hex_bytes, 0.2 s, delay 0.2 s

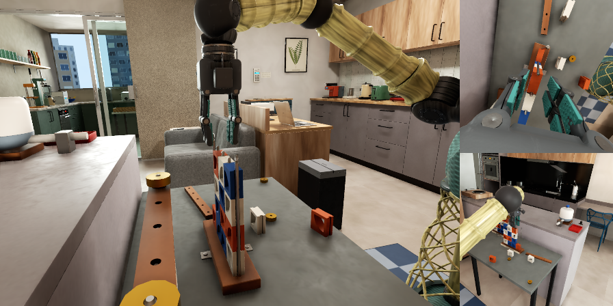R -23 92 531, -2 100 -1, 97 2 24, 38. Base. Camera 350, -1 24 97, 100 3 0

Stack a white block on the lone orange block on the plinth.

8359DF8FA7F1A107F3A95800800800
